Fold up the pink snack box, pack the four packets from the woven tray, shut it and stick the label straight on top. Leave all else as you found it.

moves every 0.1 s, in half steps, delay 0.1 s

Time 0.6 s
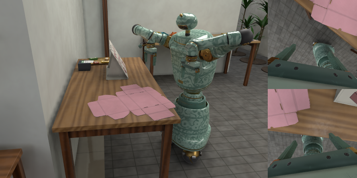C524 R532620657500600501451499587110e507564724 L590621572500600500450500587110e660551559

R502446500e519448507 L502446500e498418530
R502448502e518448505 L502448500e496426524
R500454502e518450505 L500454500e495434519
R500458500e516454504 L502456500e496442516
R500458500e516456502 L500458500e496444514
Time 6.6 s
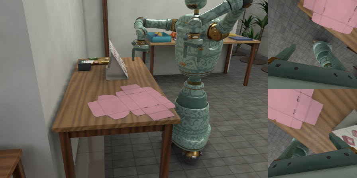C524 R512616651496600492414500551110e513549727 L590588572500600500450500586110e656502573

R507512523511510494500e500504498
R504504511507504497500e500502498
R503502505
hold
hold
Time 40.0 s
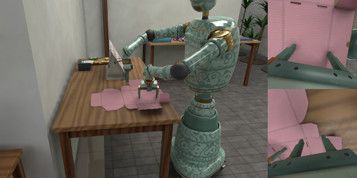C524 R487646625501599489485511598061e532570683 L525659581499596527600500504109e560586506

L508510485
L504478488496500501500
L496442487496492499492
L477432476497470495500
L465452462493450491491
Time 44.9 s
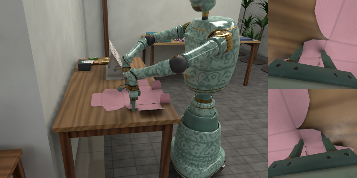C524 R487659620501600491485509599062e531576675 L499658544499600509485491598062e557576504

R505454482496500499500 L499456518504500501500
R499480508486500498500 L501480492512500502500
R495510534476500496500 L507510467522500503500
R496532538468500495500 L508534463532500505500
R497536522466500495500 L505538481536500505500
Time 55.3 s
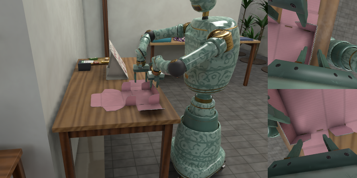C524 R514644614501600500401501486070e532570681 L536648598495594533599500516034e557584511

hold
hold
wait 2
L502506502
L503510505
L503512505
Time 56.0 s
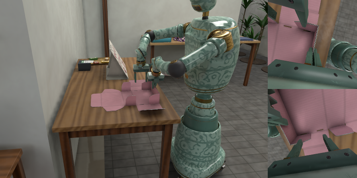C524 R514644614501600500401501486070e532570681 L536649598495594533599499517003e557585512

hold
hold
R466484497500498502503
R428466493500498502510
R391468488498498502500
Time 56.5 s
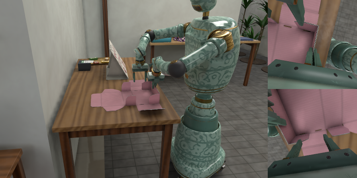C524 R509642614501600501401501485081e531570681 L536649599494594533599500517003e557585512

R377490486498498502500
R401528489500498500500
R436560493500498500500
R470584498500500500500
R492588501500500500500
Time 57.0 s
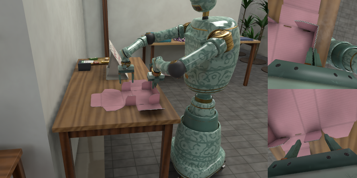C524 R486647611502600500401502483080e530573666 L536649599494594533599500517003e557585512

R510550503500500500500
R518502503
R519472505
R519464505
R528460504
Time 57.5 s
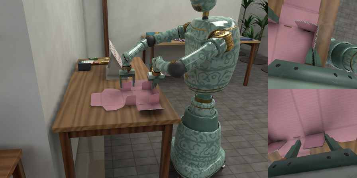C524 R489652612502600500401502483081e531578666 L537649599494594534599500516003e557585512

R540460504 L500512502500500500500
R552464506
R558472507e499474534
R564484507
R566496508
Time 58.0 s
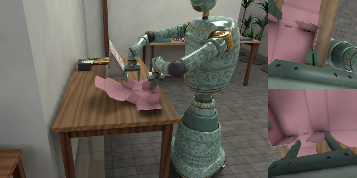C524 R499642613500600500401500483082e530571675 L537649599495594534599500515003e557585512

R568506508
R566516508
R556522506
R544526506
R526524504
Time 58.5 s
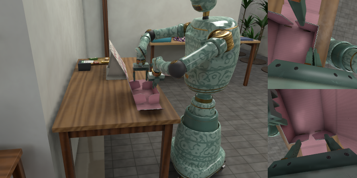C524 R514642614500600500401500483080e532569682 L537649599495594534599500515003e557586512

R512520502501500494503
R502516500501500494503
R500516502501500494488
hold
hold
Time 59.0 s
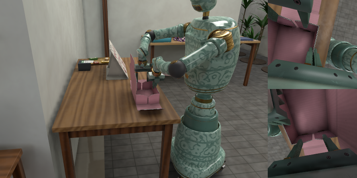C524 R516643614501600500401501484070e532570682 L537649599495594534599500515003e557586512

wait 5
L498500500500500500500
hold
hold
hold
hold
L498500500500500498523
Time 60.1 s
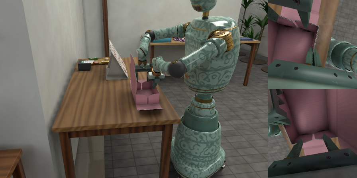C524 R516644614501600500401501483070e532570682 L537649599494594534599500515003e557586512

hold
hold
hold
L501490496
L505448481
L506414456498496502496
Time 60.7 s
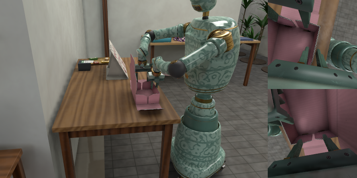C524 R516643614501600500401501483070e532570682 L537648599495594534599500515026e557585511

L502430415496472501500
L500464379496448501492
L499482360496434501500
L497486358496432501488
L494490362498432500500
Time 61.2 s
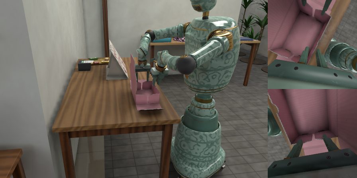C524 R516643614501600500401502484070e532570682 L538634576484594529590502544026e566573491

L492496365504432501486
L486510379514434502500
L480522392522436503500
L474530401528438504500
L471532407532440505496
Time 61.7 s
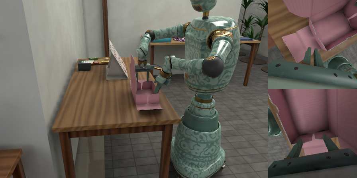C524 R516643614502600500401502484070e532570682 L535635543468592522549496587011e591570472

L471534409532442505500
L471534409532442505495
L473540413531444507500
L475550423527450506500
L485570453518470503500
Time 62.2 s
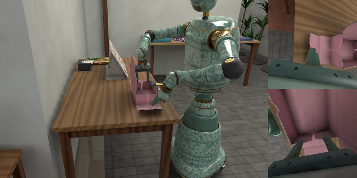C524 R516643614502600500401502484070e532570682 L527643519451583526499470595000e608570467

L494578485508488501500
L500554502
hold
L500502500
hold
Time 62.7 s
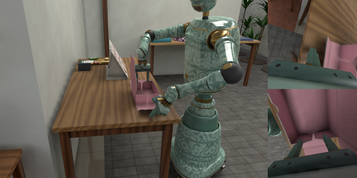C524 R516643614502600500401502484070e532570682 L525657513446580526487462591000e608576468

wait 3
L498500502
L496500501
hold
hold
L497500504
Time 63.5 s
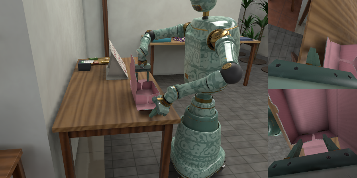C524 R516643614502600500401502484070e532570682 L525657513446580525487462592000e608576468

L491502519e485504504
L487500534e474508508
L486482538e483506506
L493466533e494498501
L495460534
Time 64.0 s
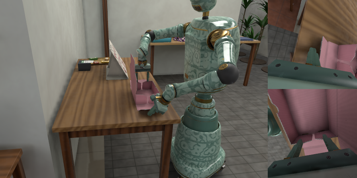C524 R516643614502600500401502484070e532570682 L523656519446580525487462592000e604577469

L492458539500500500529
L490456553
L488454565500500500540
L488450569500500500529
L488446569500500500530
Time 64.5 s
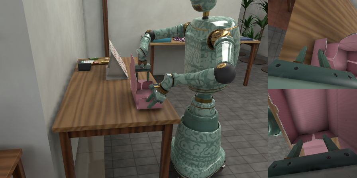C524 R516643614502600500401502484070e532570682 L521645531446580525487463592040e600577470

L487450571
L487462575e446508526
L488486579e440520536
L488508579e443532542
L489530571500500502500e453542546
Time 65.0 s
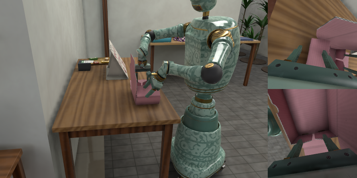C524 R516643614502600500401502484070e532570682 L519634549446581525487463592069e588579476

L491540557495500503495e463542545
L496544540481500503500e460538549
L498542526468498499492e453530556
L498542512454498495500e444524566
L500542502446500494484e445520571
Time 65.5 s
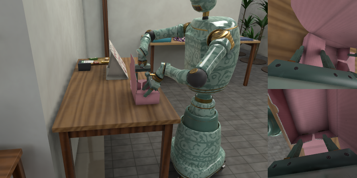C524 R516643614502600500401502484070e532570682 L517644562445582514486474596057e576589489

L499548492462502494500
L501552490486502496500
L502538488
L501514492500500500479
L501502492498500500500
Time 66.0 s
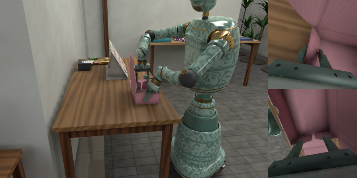C524 R516643614502600500401502483070e532570682 L517654561447585493486500599042e570594499

L501500490496500499490
L502498484492500499490
L503498482492500499490
L500498484494500499490
L500500488496500499492
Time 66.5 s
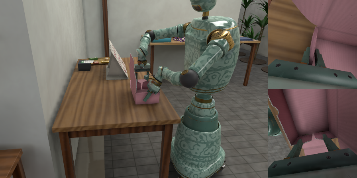C524 R516643614502600500401502483070e532570682 L518654559448585491487503599016e571593498

L499500492496498499493
L499500494496498499494
L499500494496500499494
L499500494496500499495
L499500496496500499495
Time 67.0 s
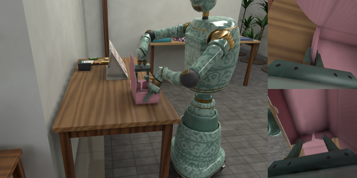C524 R516643614502600500401502483070e532570682 L518654558448585490486503599009e571593497

hold
hold
L499500496496500499509
L499508494
L499518494
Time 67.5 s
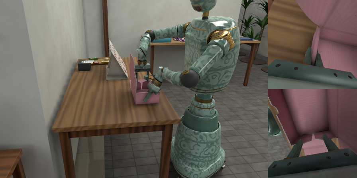C524 R516643614502600500401502483070e532570682 L518654558448585490486503599010e571593497

L499524494
L499528496
L499528496
hold
hold
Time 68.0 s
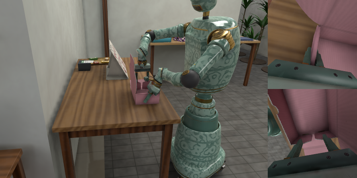C524 R516643614502600500401502483070e532570682 L518656557449585490486504599011e571594498

hold
L497520495
hold
L497524495
L497526495
L497526495
L497526495
hold
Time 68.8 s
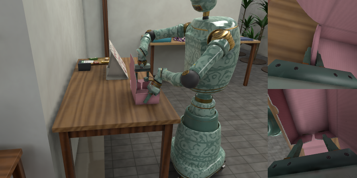C524 R516643614502600500401502483069e532570682 L518657557450586490486504599011e571594498

hold
L497528495
L497530495
L497532495
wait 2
L495530495
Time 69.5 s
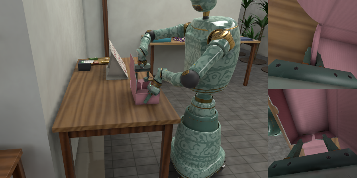C524 R516643614502600500401502483069e532570682 L518657557450586490486504599011e571594498

hold
hold
L495522495
L495514495497500506508e502502500
L495508495e500498500
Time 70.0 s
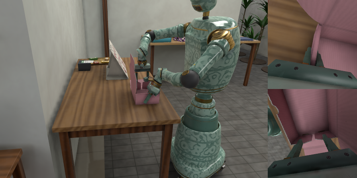C524 R516643614502600500401502483069e532570682 L518657557450586490486504599011e571594498

L495502495497502506490
L495500495
hold
hold
L497500495493500505506
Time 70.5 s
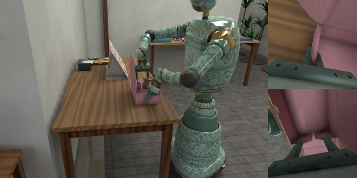C524 R516643614502600500401502484069e532570682 L518657557450586491486502599009e571593497

L497498495491500505500
L497498495489500504500
L497506495
L497518495
L497518495
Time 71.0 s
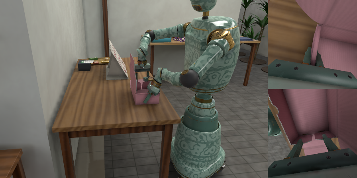C524 R516643614502600500401502484069e532570682 L518657557450586490487504599011e571593498

hold
hold
L497522495
L497524495
L497526495
hold
hold
L497528495
L497532495
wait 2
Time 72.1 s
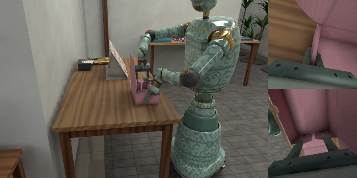C524 R516643614502600500401502484069e532570682 L518657557450586490487504599011e571594498

hold
L497524495493498505506
L497518495493498505508
L497510495
L497504495493498505490
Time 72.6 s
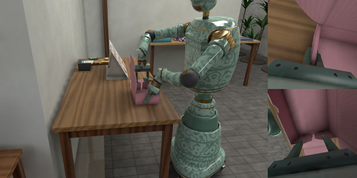C524 R516643614502600500401502484069e532570682 L518657557450586490487505599011e571594498

hold
L496504497
hold
hold
hold
L497504495493498503508
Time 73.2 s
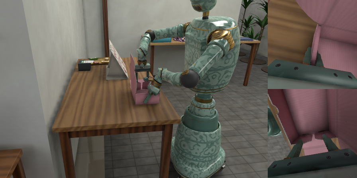C524 R516643614502600500401502484069e532570682 L518657557450586490487504599010e571594498

L497500495495498503500
L497500495497498504500
L497508495499498504500
L499518496
L499520496
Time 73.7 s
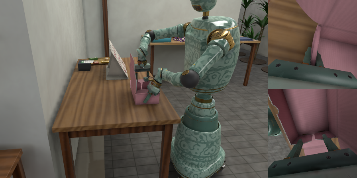C524 R516643614502600500401502484069e532570682 L518657557449586490487503599011e571594497

hold
hold
L499524496
L499526496
L499528496
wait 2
L497528495
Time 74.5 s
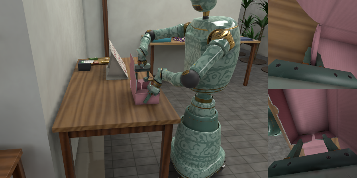C524 R516643614502600500401502483069e532570682 L518657557450586491487503599010e571594498

L497530495
hold
hold
L497532495
L497534495
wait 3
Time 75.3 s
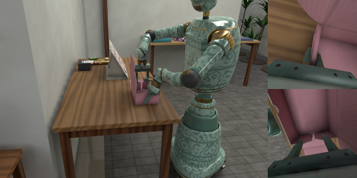C524 R516643614502600500401502483069e532570682 L518657557451586491487503599010e571594498

L497524495
L497516495e499506504
L497508495e498502502
L497500495495500507490
L497500495
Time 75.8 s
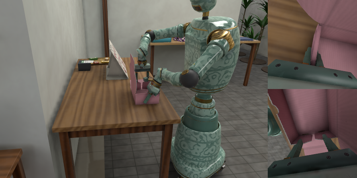C524 R516643614502600500401502483069e532570682 L518657557451586490487503599011e571593497

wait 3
L497500495
hold
hold
L497508495
L497514495
hold
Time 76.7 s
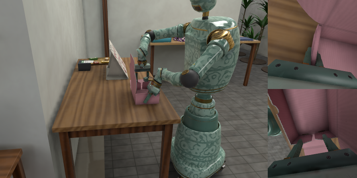C524 R516643614502600500401502483069e532570682 L518657557450586491486502599009e571593497

hold
L497518495
L497522495
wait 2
L497526493
L497530495
hold
